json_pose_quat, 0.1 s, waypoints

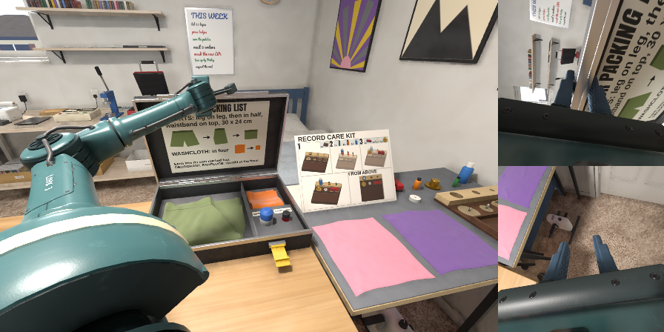R 444 -243 1070, 67 1 -75, 0 -100 -2, 36. L 449 738 1205, 48 86 -16, -8 -14 -99, 22. Base. Head 50 28. Camera 89 70 1338, 57 68 -47, 77 -64 0
{"right": {"position": [0.444, -0.243, 1.070], "rotation": [0.008, -0.934, 0.004, -0.357], "gripper": 0.036}, "left": {"position": [0.449, 0.738, 1.205], "rotation": [0.628, -0.737, 0.191, -0.163], "gripper": 0.022}, "base": [0.000, 0.000, 0.000], "head": [0.872, 0.488]}

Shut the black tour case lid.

{"right": {"position": [0.443, -0.243, 1.071], "rotation": [0.008, -0.937, 0.003, -0.350]}, "left": {"position": [0.432, 0.708, 1.199], "rotation": [0.651, -0.715, 0.184, -0.177], "gripper": 0.016}, "base": [0.000, 0.000, -0.001], "head": [0.870, 0.488]}
